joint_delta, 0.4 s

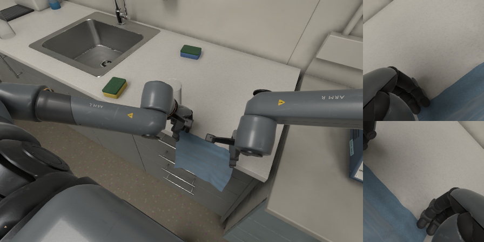R joints 101 35 -106 106 -112 57 -89, 435 35 21, -18 -7 -98, 97 17 -19, 38, tips 17 19 123, 26 73 124, 6 74 124, -13 40 67. L joints 17 83 -46 139 38 -62 71, 432 222 22, -19 -6 -98, -98 1 19, 38, tips 16 -20 123, 26 -74 125, 6 -75 124, -13 -40 67. Torso joints 716. Camera 115 38 554, 53 31 -79, 50 -87 0

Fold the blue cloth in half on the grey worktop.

R499499500498501499498501t500500500i500502500m500500500r500500500 L500499499499501500499501t500500500i500500500m500500501r500500500
